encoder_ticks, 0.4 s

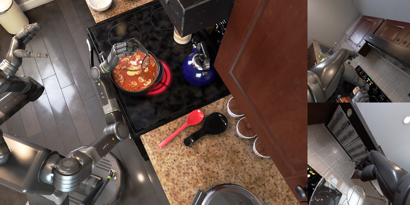R joints 47 12 -43 77 -90 -79 64, 624 -244 305, 52 -85 5, 13 14 98, 0, tips 14 43 122, 21 56 125, 4 55 123, -12 53 120, -28 54 109. L joints 61 -5 -21 136 0 -95 90, 417 24 526, 60 -80 -2, -76 -56 -33, 96, tips 15 12 123, 21 -106 124, 4 -106 125, -13 -107 122, -28 -104 102. Torso joints 373. Camera 47 -604 1344, 32 16 -93, 35 -94 -4
2580,2181,1560,2927,1028,1148,2775,0,14,43,122,21,56,125,4,55,123,-12,53,120,-28,54,109,2741,1988,1811,3598,2049,971,3067,96,15,12,123,21,-106,124,4,-106,125,-13,-107,122,-28,-104,102,373

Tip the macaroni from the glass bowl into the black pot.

2564,2182,1661,2987,1052,1050,2801,0,13,68,109,19,32,113,4,52,122,-12,53,120,-28,54,108,2741,1988,1811,3598,2049,971,3067,96,15,12,123,21,-106,124,4,-106,125,-13,-107,122,-28,-104,102,373
